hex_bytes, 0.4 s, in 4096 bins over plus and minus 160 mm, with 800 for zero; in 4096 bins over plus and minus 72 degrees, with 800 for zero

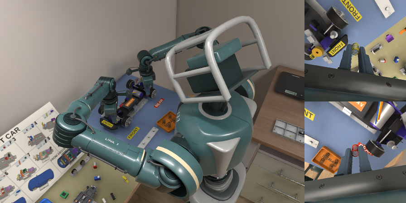R -59 803 896, 0 100 0, -23 0 97, 15. L -207 786 692, 0 100 0, 4 0 -100, 15. Base. Camera 938, -3 70 71, 100 4 0

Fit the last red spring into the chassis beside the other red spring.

6F0BE176C7FF7FB8D4FFF7EB55F857800800800FFF800800800
